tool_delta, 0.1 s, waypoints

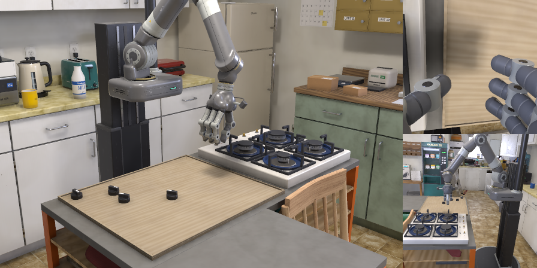R 62 501 1577, -15 98 -16, -66 -22 -71, 47, tips 0 -36 176, 30 34 178, 0 34 178, -30 33 178. Base. Camera 645, 0 30 96, 100 0 0

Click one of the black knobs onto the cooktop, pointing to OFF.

R510552514503495523500t500500500i500500500m500501500r500500500 B501500500
